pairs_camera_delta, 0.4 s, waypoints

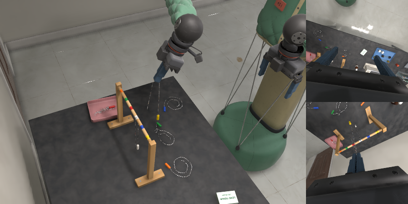R 17 -84 1071, -45 69 57, 18 69 -70, 1. L 403 -63 1024, -4 67 74, 50 65 -56, 110. Camera 1145, 4 -67 -74

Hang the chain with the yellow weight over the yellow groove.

R: position x=+11 y=+44 z=-121 rotation rx=+2.2 ry=-14.0 rz=-7.5 grip=-1 | L: position x=+0 y=+0 z=+0 rotation rx=-0.1 ry=+0.0 rz=+0.0
